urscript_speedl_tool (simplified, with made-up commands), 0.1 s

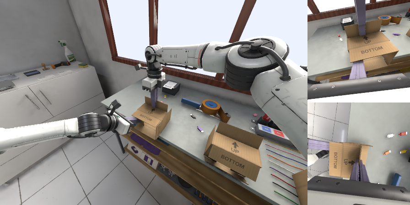R 4 356 442, 1 100 0, 55 0 84, 2. L -80 418 384, 50 60 62, 77 0 -63, 0. Base. Head -7 38. Camera 479, 0 61 79, 100 0 0

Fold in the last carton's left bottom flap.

right: speedl(in_tool([0.000, 0.000, 0.000, 0.00, 0.00, 0.00]), a=5)
right: rq_move(255)
left: speedl(in_tool([0.012, -0.023, 0.129, 0.00, 0.00, 0.00]), a=5)
left: rq_move(254)
set_base([0.000, 0.000, 0.00])
set_head([0.00, 0.00])
